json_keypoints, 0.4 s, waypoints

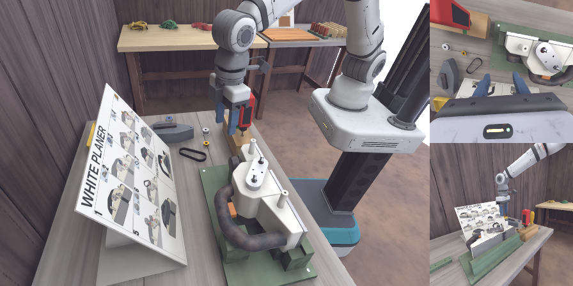R 576 343 197, 0 0 -100, -47 88 0, 50. Base. Camera 620 842 537, -3 -78 -63, -100 0 4
{"arm": {"points": [575.4, 343.0, 317.3, 592.1, 312.7, 197.2, 559.1, 374.1, 197.3]}, "base": [0.0, 0.0, 0.000]}

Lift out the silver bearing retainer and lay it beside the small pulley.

{"arm": {"points": [517.9, 426.8, 319.4, 547.3, 408.3, 199.4, 488.4, 445.5, 199.4]}, "base": [0.1, 0.0, 0.000]}
